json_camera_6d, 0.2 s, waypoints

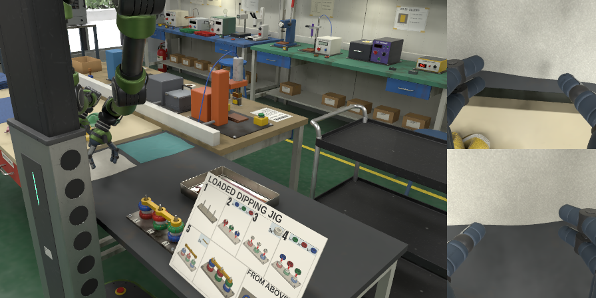R -501 57 1716, -1 92 40, 73 -27 63, 74, tips 0 -46 145, 12 45 147, -12 45 147. L -639 -6 1851, -1 91 41, -73 27 -63, 74, tips 0 46 146, 12 -45 147, -12 -45 147. Base. Camera 814, 2 -91 -41
{"right": {"position": [-0.501, 0.057, 1.716], "rotation": [-0.684, -0.300, 0.665, 0.730, -0.268, 0.629], "gripper": 0.074, "thumb": [0.000, -0.046, 0.145], "index": [0.012, 0.045, 0.147], "middle": [-0.012, 0.045, 0.147]}, "left": {"position": [-0.639, -0.006, 1.851], "rotation": [0.682, 0.305, -0.665, -0.731, 0.269, -0.627], "gripper": 0.074, "thumb": [0.000, 0.046, 0.146], "index": [0.012, -0.045, 0.147], "middle": [-0.012, -0.045, 0.147]}, "base": [0.000, 0.000, 0.000]}

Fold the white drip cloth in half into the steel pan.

{"right": {"position": [-0.502, 0.065, 1.719], "rotation": [-0.684, -0.299, 0.665, 0.730, -0.268, 0.629], "gripper": 0.074, "thumb": [0.000, -0.046, 0.145], "index": [0.012, 0.045, 0.147], "middle": [-0.012, 0.045, 0.147]}, "left": {"position": [-0.639, 0.002, 1.855], "rotation": [0.682, 0.305, -0.665, -0.731, 0.269, -0.627], "gripper": 0.074, "thumb": [0.000, 0.046, 0.146], "index": [0.012, -0.045, 0.147], "middle": [-0.012, -0.045, 0.147]}, "base": [0.000, 0.000, 0.000]}
